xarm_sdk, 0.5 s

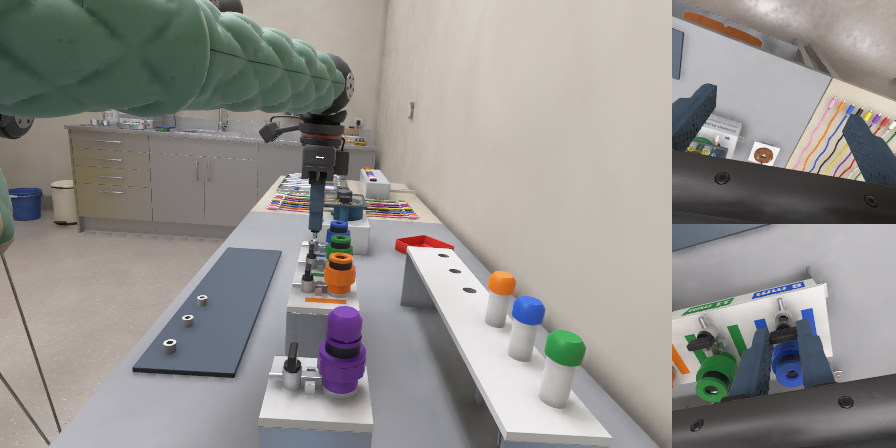R 766 -145 166, 0 0 -100, 13 99 0, 23. L 557 417 365, 0 0 -100, 0 100 0, 110. Base. Camera 701 -782 335, 15 95 -26, 99 -13 7
right.set_servo_cartesian([765.8, -145.1, 166.2, -179.9, -0.2, 172.2])
right.set_gripper_position(176)
left.set_servo_cartesian([556.6, 416.9, 365.4, -180.0, -0.1, -180.0])
left.set_gripper_position(850)
base.move(0.0, 0.0, 0.0)

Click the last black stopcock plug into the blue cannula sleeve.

right.set_servo_cartesian([764.3, -144.8, 162.4, -180.0, -0.2, 172.3])
right.set_gripper_position(0)
left.set_servo_cartesian([556.5, 417.2, 365.2, -179.9, -0.1, -180.0])
base.move(0.1, 0.0, 0.0)
